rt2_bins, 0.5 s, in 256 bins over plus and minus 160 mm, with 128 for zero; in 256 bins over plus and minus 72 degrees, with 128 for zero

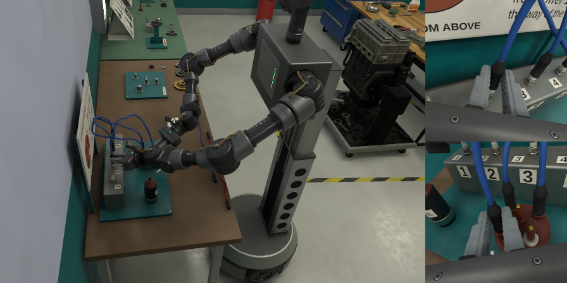R 606 8 129, 81 44 -39, 48 -88 0, 16. L 779 93 177, 79 -48 -39, -52 -85 -1, 16. Base. Camera 693 1225 1251, -21 -72 -66, -97 21 8

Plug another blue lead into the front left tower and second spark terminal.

0 128 128 121 127 129 128 255 128 128 121 129 129 128 255 128 128 128
